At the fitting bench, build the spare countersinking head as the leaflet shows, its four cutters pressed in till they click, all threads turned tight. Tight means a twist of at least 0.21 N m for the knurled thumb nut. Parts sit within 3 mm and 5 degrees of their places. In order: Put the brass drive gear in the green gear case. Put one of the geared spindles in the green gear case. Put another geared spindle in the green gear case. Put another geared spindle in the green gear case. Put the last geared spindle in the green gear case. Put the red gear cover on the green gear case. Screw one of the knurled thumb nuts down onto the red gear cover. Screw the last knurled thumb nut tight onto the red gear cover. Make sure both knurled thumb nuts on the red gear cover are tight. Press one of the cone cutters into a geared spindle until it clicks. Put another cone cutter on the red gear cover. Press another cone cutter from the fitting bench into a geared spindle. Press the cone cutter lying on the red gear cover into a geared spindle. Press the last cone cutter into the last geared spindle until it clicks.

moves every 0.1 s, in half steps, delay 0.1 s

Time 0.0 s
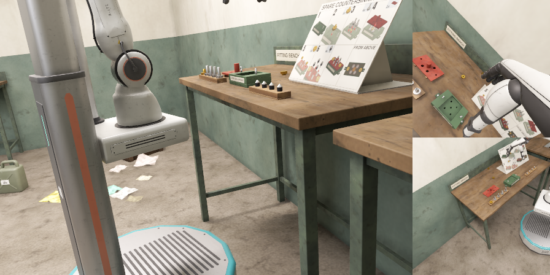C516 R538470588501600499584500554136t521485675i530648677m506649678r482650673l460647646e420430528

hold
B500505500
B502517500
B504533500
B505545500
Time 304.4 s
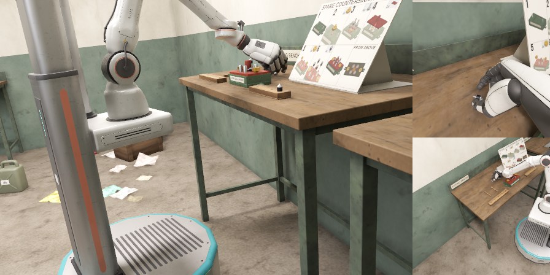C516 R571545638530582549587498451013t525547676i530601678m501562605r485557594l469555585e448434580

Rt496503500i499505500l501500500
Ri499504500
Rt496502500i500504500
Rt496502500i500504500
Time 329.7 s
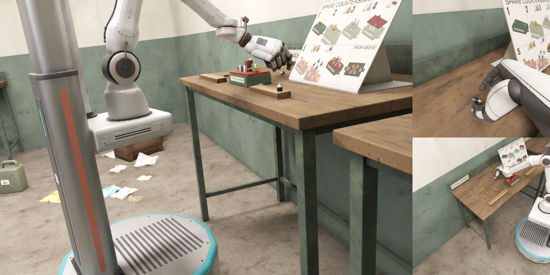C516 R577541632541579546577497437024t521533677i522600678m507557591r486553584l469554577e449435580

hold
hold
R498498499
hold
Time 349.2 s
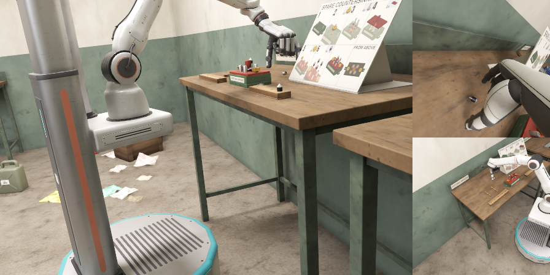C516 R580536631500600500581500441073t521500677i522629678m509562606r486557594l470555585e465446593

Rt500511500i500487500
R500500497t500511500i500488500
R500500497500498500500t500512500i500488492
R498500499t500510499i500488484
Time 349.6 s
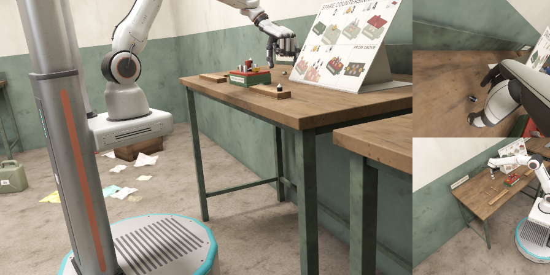C516 R580537631500600500581500441052t521514677i522612676m509562606r486557594l470555585e465446593

R498500499t500509496i501488480
Rt500509490i502490487
R498502499t501510481i502490494
Rt500507486i501491499
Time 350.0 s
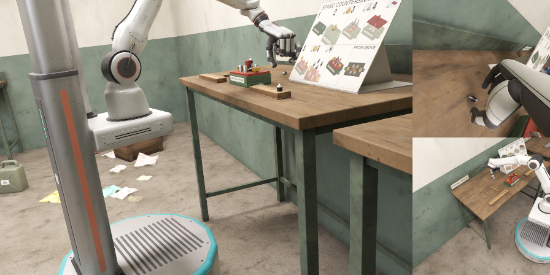C516 R580537631500600500581500442031t522527666i524597657m509562606r486557594l470555585e465446593

R498500499500498500500t502508489i501495500
R500500497t502510495i501497500
R500500497t502510497i500499500
hold
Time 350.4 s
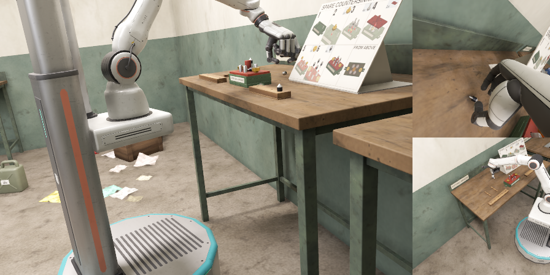C516 R580538630500600500582500442017t524539655i525592657m509562605r486557594l470555585e465446593

R498500499t500497499i500498499
R498500499500498500500t500500498i501493497m500500497r500501497l500500498
R498500499t500502500i500499500m499500500r499500500l501500500
R498500499t500505499i500497499m500500499r500500499l500500499
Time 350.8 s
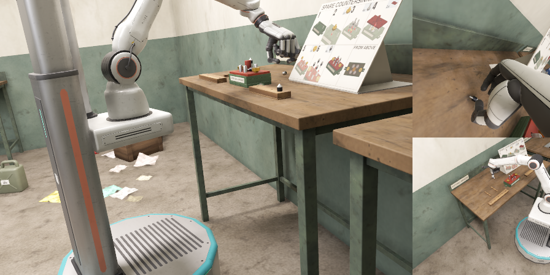C516 R580538631500600500582500443013t524540654i525588655m509562604r486557592l470556584e465446593

Rt500502501i499503501m500500502r500500501l500500501
R500500497r500500501
R500500497500498500500
hold
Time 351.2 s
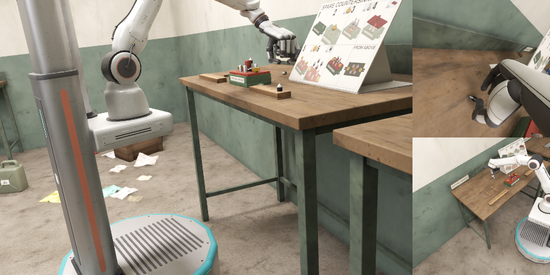C516 R581539630500600500583500444012t524542655i525590656m509562605r486557594l469555584e465446593

R498500499
R498500499
R498500499501498498500
R498500499
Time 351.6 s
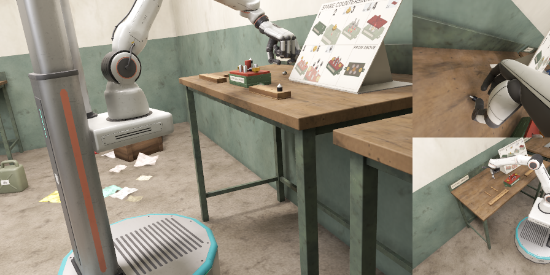C516 R580539630500600500583500444013t524542655i525590656m509562605r486557594l469555585e465445592

hold
R500500497
hold
R498500499498498499500
R498500499
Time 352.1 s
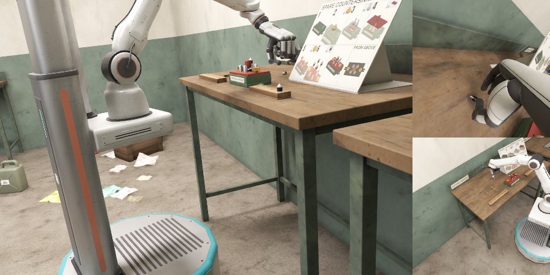C516 R581539630501600500583499445013t524542655i525590656m509562605r486557594l469555585e465445592

R498500499
hold
R498500499
R498502499502498501500
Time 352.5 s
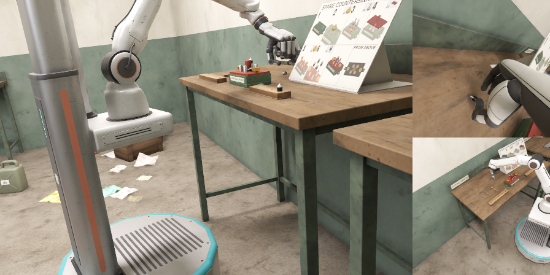C516 R581540630501600499584499445013t524542655i525590656m509562605r486557594l469555585e465445592

hold
R500500497
hold
hold
R498500499498498499500
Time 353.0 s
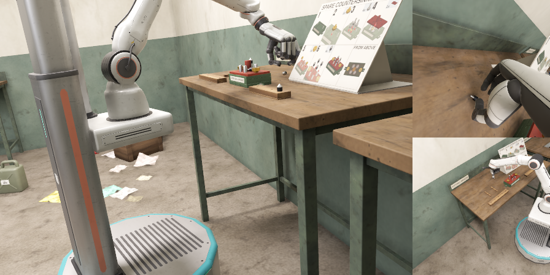C516 R581540630501600500584499446013t524542655i525590656m509562605r486557594l469555585e465445592

hold
hold
hold
hold
R500506497501496498500
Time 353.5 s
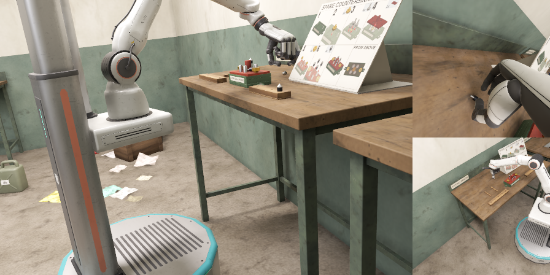C516 R581541630501600499585499447013t524542655i525590656m509562605r486557594l469555585e465445592

R500516497500490497500
R500522497498488496500
R498524499498490496500
R497522498500494497500
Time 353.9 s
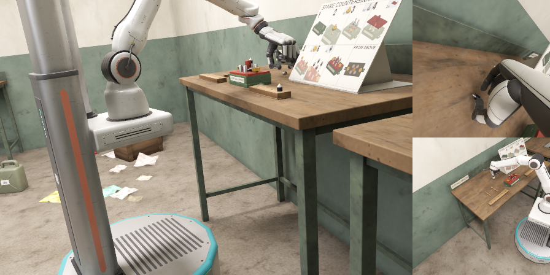C516 R581545630503600498588496453013t524542655i525590656m509562605r486557594l469555585e464445592

R497520498
R498516499
R498512499
hold
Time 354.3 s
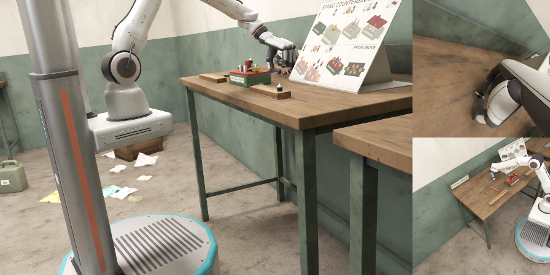C516 R581549630504600498589496454013t524542655i525590656m509562605r486557594l469555585e465445592

R498500499
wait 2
R498500499
R498502499
R498504499
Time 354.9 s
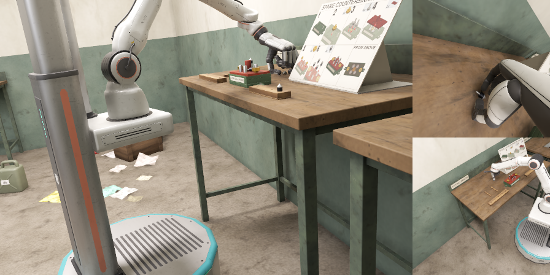C516 R581550630504600498589496454013t524542655i525590656m509562605r486557594l469555585e465445592

hold
R498502499
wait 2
Rt500505500i500496500
hold
Ri500496500
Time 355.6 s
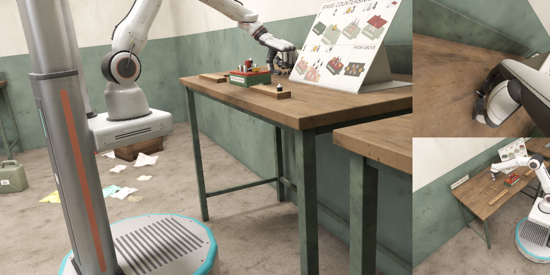C516 R581550630504600499589496454008t524546654i525588656m509561605r486557594l469555585e465445592

Rt500502500i500496500
Rt500502501i500496501
R498502499i500496501
Rt500503500i500495500
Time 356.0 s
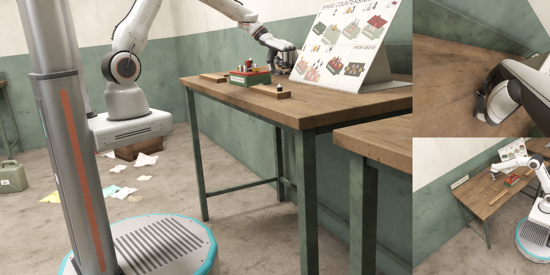C516 R581550630504600499589496454003t524548655i525585657m509561605r486557594l469555585e465445592

Rt500504500i501495500
Rt500499500i500499500
Rt500501499i500498499m500500499r500500499l501500499
Rt501502498i501497498m500500495r500500496l501501496
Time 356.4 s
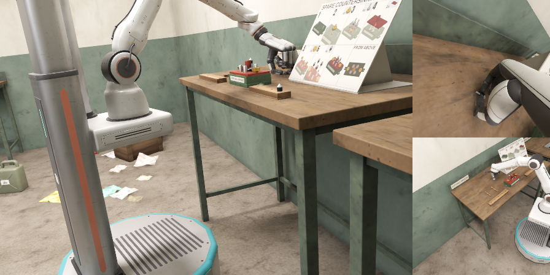C516 R581550630504600499589496454002t524549655i526583656m509561605r486557594l470555584e465446592

hold
Rt501504499m500500495r500500496l501501496
Ri500497499m500500495r500500496l501501497
Rr500501496l501501497
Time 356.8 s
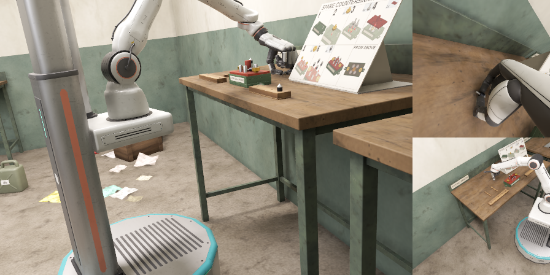C516 R581550630504600499589496454001t524549654i526582656m509562598r486557588l470557579e465446592

Rt501503499m500500496r500501496l500501497
Rm500500496r500501496l500501497
R498498499
R498496499m500501497r500501497l500501498
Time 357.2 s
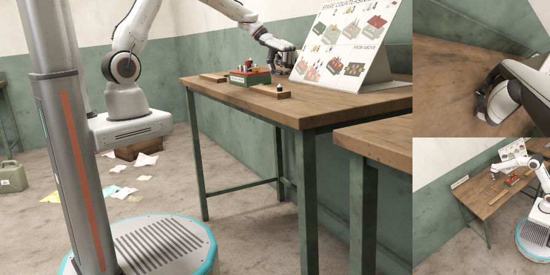C516 R581550630504600498589496454001t524550654i526582656m509562593r486558584l470558576e465446592

R498490499
R498482499m500501499r499502498
R498478499
R500478497
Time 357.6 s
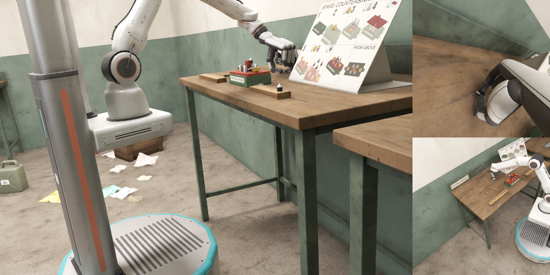C516 R581547630504600498589496454001t525549654i526582656m509563592r486560582l469559574e464445592

R500478497
R498480499
R498480499
R498480499
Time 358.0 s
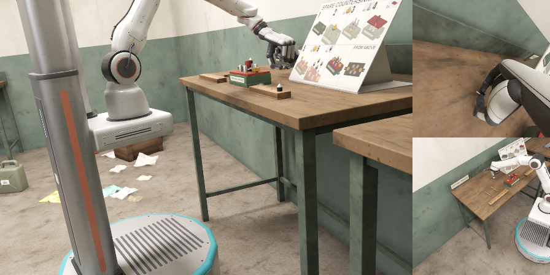C516 R581543630504600498589496454002t525549654i526582656m509563592r485560581l469559574e463444591

R498484499
hold
hold
hold
R495478496496498499500
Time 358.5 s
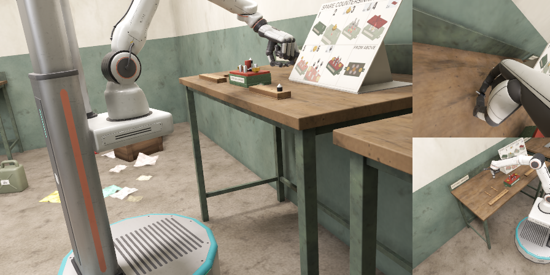C516 R581541630504600498589496454002t525549654i526582656m509563592r485560581l469559574e463444591

R491456495491494498500
R485428493486492499500
R480412490480490500500
R477406487476488499500
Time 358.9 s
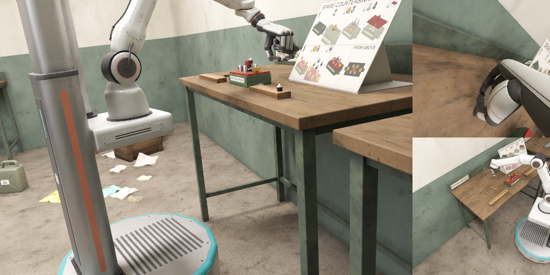C516 R579530628505599490591491459002t525549654i526582656m509563592r485560581l469559574e458441589

R471416485472486501500
R466442482469484501500
R463472479467484500500
R460492477467484500500
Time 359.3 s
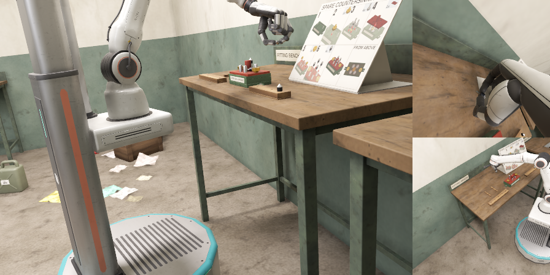C516 R573515624508595471594483472002t525549654i526582656m509563592r485560581l469559574e451437588

R459498478464484500500
R460498477467484500500
R459500478467484500500
R458498475467484500500
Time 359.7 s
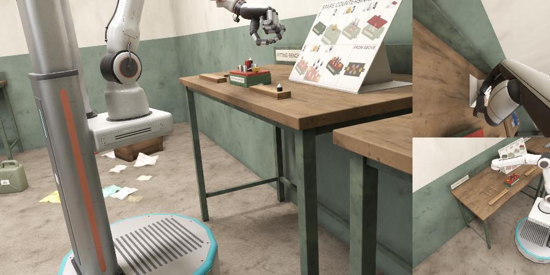C516 R564514618514585449597477489002t525549654i526582656m509563592r485560581l469559574e445435586

R458500475466484502500
R460500474467484500500
R458502475467484500500
R460500477467484500500
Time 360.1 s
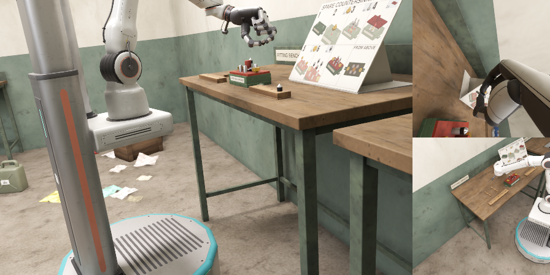C516 R556513612522570432597476507002t525549654i526582656m509563592r485560581l469559574e439433583

R460500474467484500500
R460502474467484500500
R458502473467484500500
R461500472467486500500
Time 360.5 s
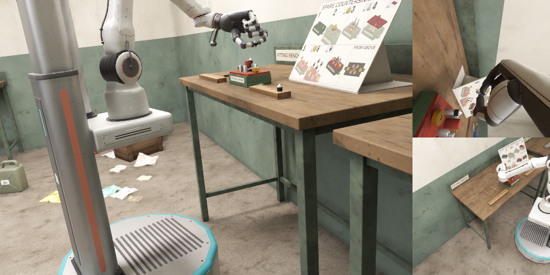C516 R548513607533551421594479526002t525549654i526582656m509563592r485560581l469559574e433431579

R459500471467486500500
R459502471467486500500
R458504470467484500500
R461502472467484500500
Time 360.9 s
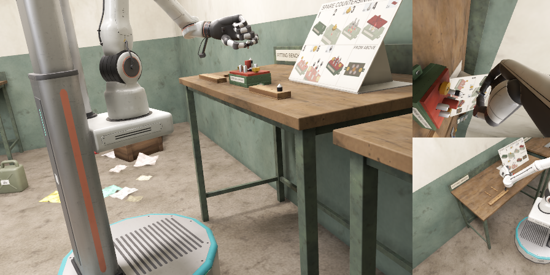C516 R539512601543530415590487541002t525549654i526582656m509563592r485560581l469559574e428430575

R462504473469486501500
R470514477472488501500
R481526483473488499500
R490540490477490500500
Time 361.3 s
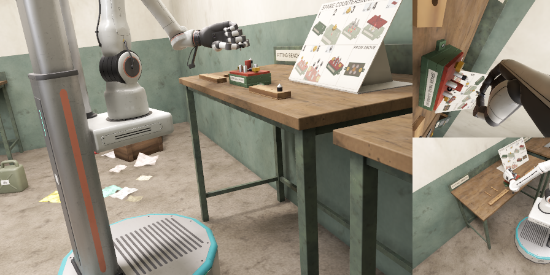C516 R533513596553511416584497554002t525549654i526582656m509563592r485560581l469559574e426429573

R496548495483494499500
R498542499490496500500
R498532499
R500520497
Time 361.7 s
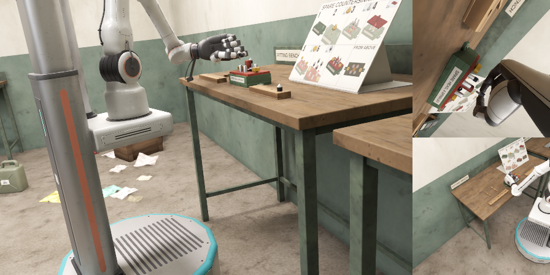C516 R532522595558501418581503558002t525549654i526582656m509563592r485560581l469559574e432431580

hold
hold
hold
R498504499
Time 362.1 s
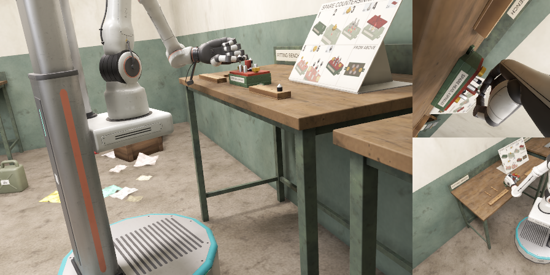C516 R532523595558501418582503558002t525549654i526582656m509563592r485560581l469559574e433431581

R499508502
hold
hold
hold
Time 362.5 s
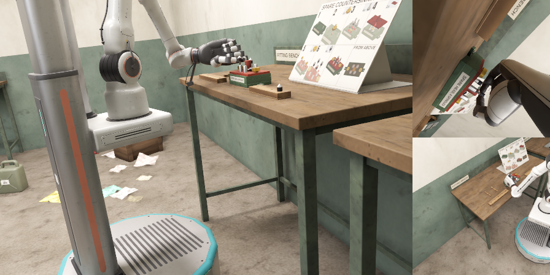C516 R532525595558501418582503558002t525549654i526582656m509563592r485560581l469559574e433431582

R500502497
R500504497
R500506497
R500506500
hold
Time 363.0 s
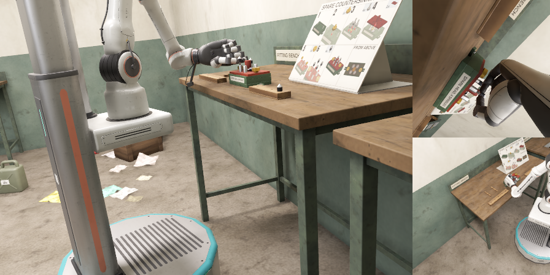C516 R532526595558501418582503558002t525549654i526582656m509563592r485560581l469559574e434432583

hold
hold
R500502497
R500504497
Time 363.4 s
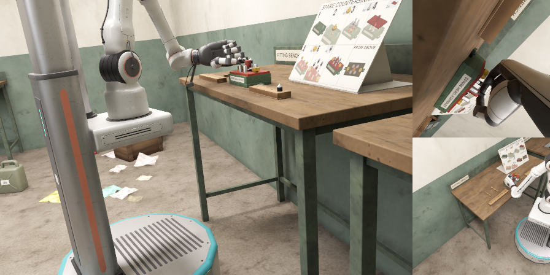C516 R532526595558502418582503558002t525549654i526582656m509563592r485560581l469559574e434432584

R500504497
R500504497
R500504497
hold
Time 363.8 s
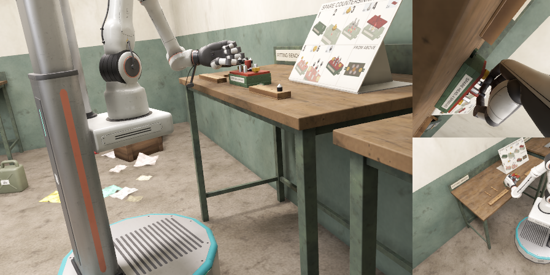C516 R532527595558502418582503558001t525550654i526582656m509563592r485560581l469559574e435432584

hold
hold
R498500499
R497500500
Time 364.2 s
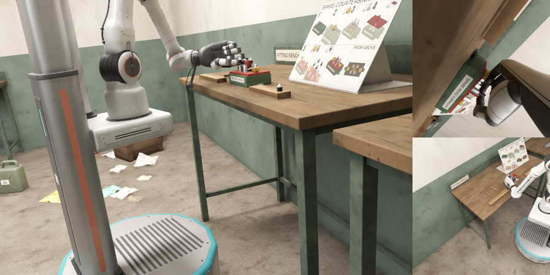C516 R532527595558502418582503558001t525550654i526582656m509563592r485560581l469559574e435432584

hold
hold
hold
Rt500501500i500498500
Rt500499500i500499500
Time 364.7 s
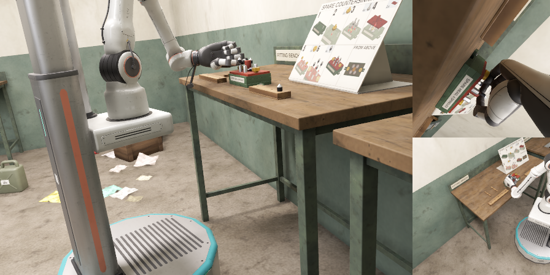C516 R532527596558502418582503558001t525550654i526582656m509563592r485560581l469559574e435432584

Ri500501500
Rt500498500i500502500
Rt500498500i500503500
Rt500497500i500503500
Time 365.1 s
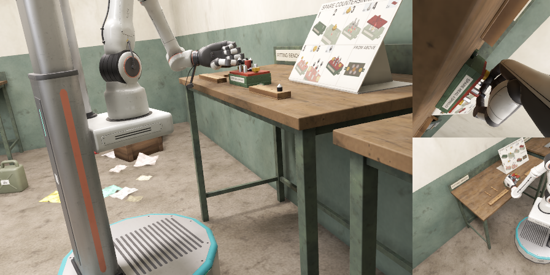C516 R532527596558502418582503558004t524548654i525584657m509563592r485560581l469559574e435432585

Rt500496500i499505499m500499505r500498503l500499502
Rm500500508r500498506l499500504
Ri499503500m500499510r500499505l501497507
Rm500500508r500500503l501499504
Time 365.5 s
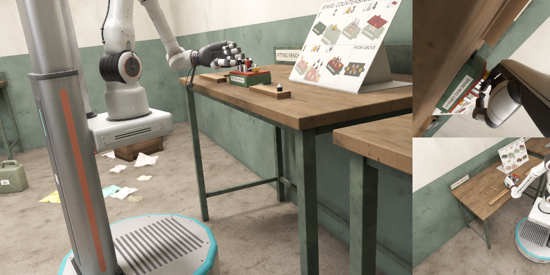C516 R532527595558501418582503558010t524544654i525589656m509562598r486558586l468558577e435432585

Rm500500503r500500503l501500503
Rm500500503r500500503l500500502
Rr500500503
Rr500500503l500499502
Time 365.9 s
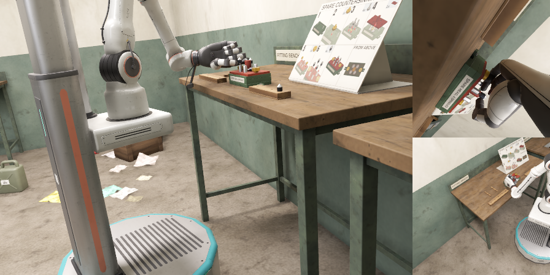C516 R532527595558501418582503558011t524544654i525590657m509561604r486558590l469557582e435432585

Rr500500503l501499501
R500492500l501499501
R499478502r500499502l501499501
R495464504
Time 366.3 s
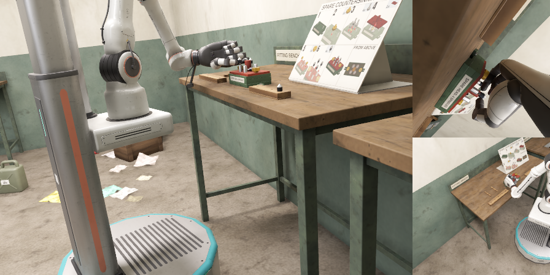C516 R532525596558501418582503558011t524544654i525590657m509561605r486557593l470556584e434432583

R492452507500500500500r500500501
R493450509
R494462508
R496478505
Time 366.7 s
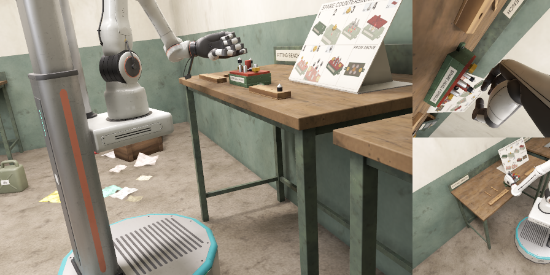C516 R530516598558501418582503558011t524544654i525590657m509561605r486557594l470555584e428430576

R499490502
hold
hold
R500500497
hold
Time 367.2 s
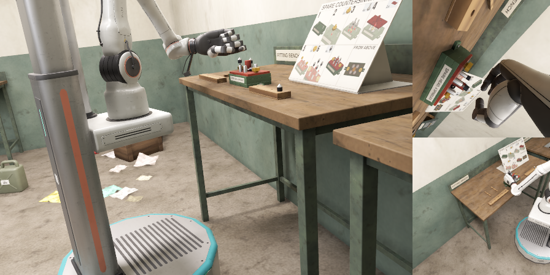C516 R530515598558501418582503558011t524544654i525590657m509561605r486557594l470555584e427430575

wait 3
Rt500499502i500502503m500500502
Rt500491511i498514514m499502517
Rt499472521i499533521m498514545
Rt501454520i504547516m496551565
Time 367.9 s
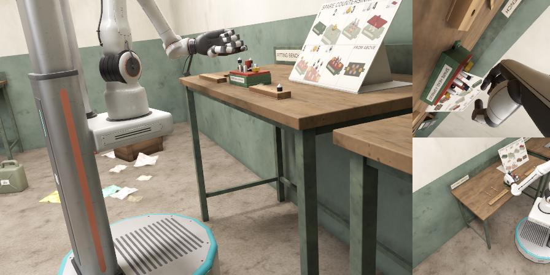C516 R530515598558501418582503558031t524532667i523607672m508563626r486557594l470555584e427430575

Rt499457510i510540505m500575552
Rt498469500i505521499m501569525
Rt497486497i506508498m503539504
Rm502516499
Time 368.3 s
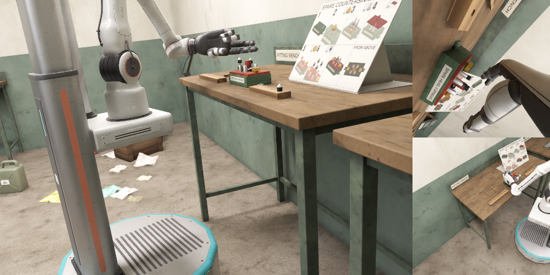C516 R530515598558501418582503558136t522487676i531648677m508643678r486557594l470555584e427430575

hold
Rt500499500m500503500
hold
hold
R504498498505498504500t500507501i500502499m500497500
